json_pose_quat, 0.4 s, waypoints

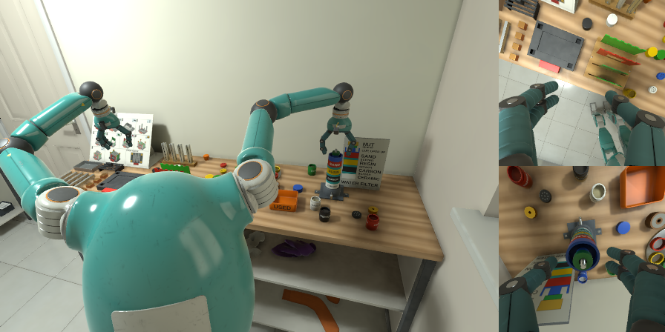R 376 -620 212, 1 -1 -100, 52 86 0, 73, tips 0 -46 145, 12 45 146, -12 45 147. L 546 245 284, 25 -5 -97, -16 -99 1, 70, tips 0 44 145, 12 -43 146, -12 -43 146. Base. Camera -528 -148 708, 87 -11 -49, -16 -99 -6
{"right": {"position": [0.376, -0.620, 0.212], "rotation": [0.006, 0.268, 0.963, -0.002], "gripper": 0.073, "thumb": [0.000, -0.046, 0.145], "index": [0.012, 0.045, 0.146], "middle": [-0.012, 0.045, 0.147]}, "left": {"position": [0.546, 0.245, 0.284], "rotation": [0.014, 0.988, -0.080, 0.128], "gripper": 0.070, "thumb": [0.000, 0.044, 0.145], "index": [0.012, -0.043, 0.146], "middle": [-0.012, -0.043, 0.146]}, "base": [0.000, 0.000, 0.000]}

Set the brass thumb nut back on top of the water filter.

{"right": {"position": [0.337, -0.616, 0.234], "rotation": [0.002, 0.088, 0.996, -0.004], "gripper": 0.074}, "left": {"thumb": [0.000, 0.044, 0.146], "index": [0.012, -0.042, 0.146], "middle": [-0.012, -0.042, 0.146]}}
